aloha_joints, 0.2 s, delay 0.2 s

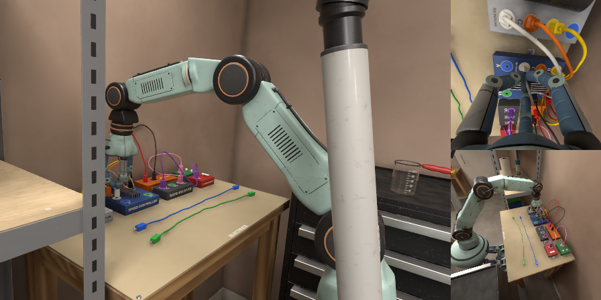R joints -6 26 68 -2 69 28, 588 57 76, 10 1 -100, 92 -37 9, 2, tips 0 -9 146, 8 4 145, -8 4 145. Torso joints 127. Base. Camera -112 595 356, 53 -83 -19, -83 -55 8
[-0.103, 0.449, 1.189, -0.028, 1.199, 0.491, 0.01, 0.000, -0.009, 0.146, 0.008, 0.004, 0.145, -0.008, 0.004, 0.145, 0.127, 0.000, 0.000, 0.000]

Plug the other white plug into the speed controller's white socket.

[-0.101, 0.470, 1.201, -0.023, 1.173, 0.488, 0.00, 0.000, -0.005, 0.145, 0.002, 0.001, 0.142, -0.002, 0.002, 0.142, 0.127, 0.000, 0.000, 0.000]
